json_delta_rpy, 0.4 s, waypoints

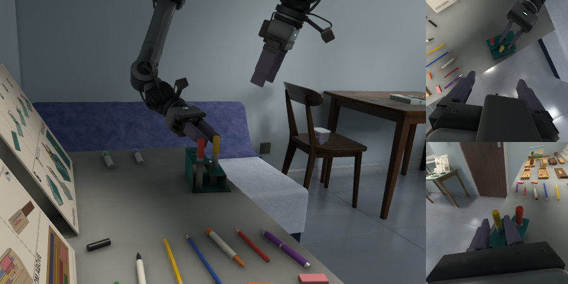R 32 -133 111, -28 89 -37, 95 30 0, 32. L -37 -22 278, 21 -23 -95, -75 -66 0, 94. Base. Camera 483 683 362, -48 -84 -26, -88 48 6

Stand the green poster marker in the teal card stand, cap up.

{"right": {"position": {"x": 35.9, "y": -76.6, "z": 9.3}, "rotation": {"roll": -1.4, "pitch": -19.1, "yaw": 19.2}, "grip": 0.39}, "left": {"position": {"x": 0.5, "y": -0.5, "z": 0.1}}, "base": {"forward": 0.0, "left": -0.1, "turn_left": 0.0}}
